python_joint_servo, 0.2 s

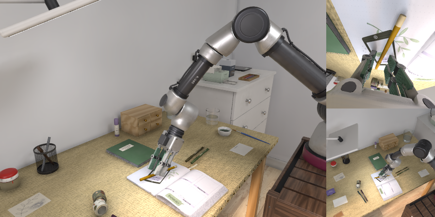R joints -28 46 100 67 25 72, 777 269 36, 15 52 -84, -96 26 -1, 32. Camera 249 882 563, 60 -73 -33, -77 -64 1
arm.servo_j([-0.481, 0.800, 1.738, 1.175, 0.443, 1.265])
arm.gripper.move(0.032)

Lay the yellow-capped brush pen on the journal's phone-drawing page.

arm.servo_j([-0.485, 0.748, 1.750, 1.112, 0.463, 1.323])
